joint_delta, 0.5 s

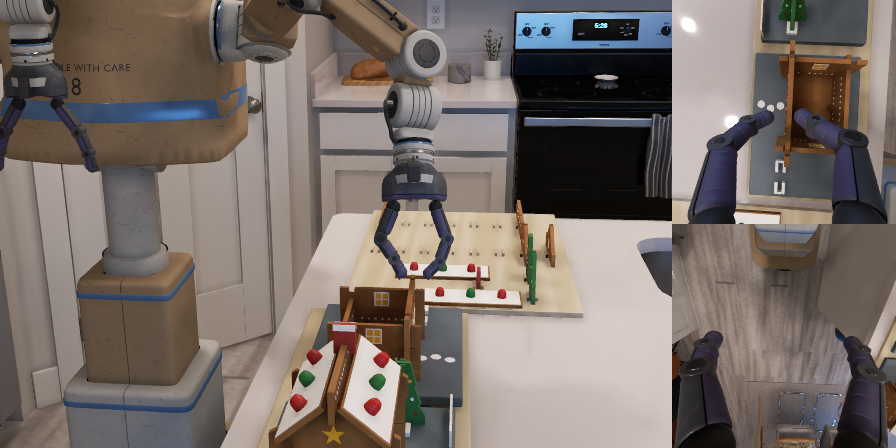R joints 126 -13 -105 79 -73 39 93, 347 7 291, 0 0 -100, 0 100 0, 126, tips 0 -74 146, 0 74 147. L joints 117 18 122 101 56 -7 -113, 396 561 156, 45 4 -89, 9 -100 0, 21, tips 0 19 146, 0 -18 147. Torso joints 652. Base. Camera 1588 616 604, -94 -13 -30, -13 99 -2

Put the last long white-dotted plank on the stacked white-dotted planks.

R501500500499500501499500 L548619413585509569620501t500500500i500499500 T499 B500500500
